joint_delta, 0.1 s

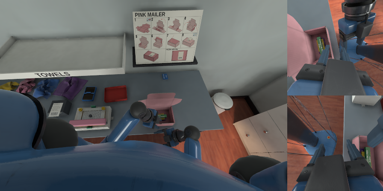R joints -3 -32 132 42 -104 -108, 205 -63 135, -14 65 -75, 89 42 20, 72. L joints -38 -11 139 22 -106 -53, 280 -41 218, 5 -48 -87, -98 15 -13, 38. Torso joints 727. Base. Head 10 60. Camera 95 12 856, 49 9 -87, 17 -98 0

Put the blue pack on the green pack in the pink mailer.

R496502499500501504500 L504500499502499497500 B514451569 E500500
